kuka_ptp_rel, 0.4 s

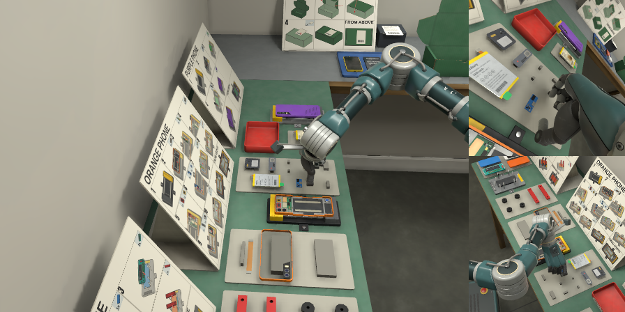R joints 108 35 -115 105 79 -102 136, 523 -177 31, -6 -2 -100, 32 -95 0, 27, tips 16 17 107, 16 76 107, 6 43 74, -10 40 66, -21 39 60. Torso joints 559. Base. Camera 379 825 833, 27 -76 -59, -94 -33 -2

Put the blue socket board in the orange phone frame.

PTP_REL {A1 -1.07, A2 -0.62, A3 -0.06, A4 -1.73, A5 0.56, A6 -0.50, A7 1.57}
GRIP(27.6)
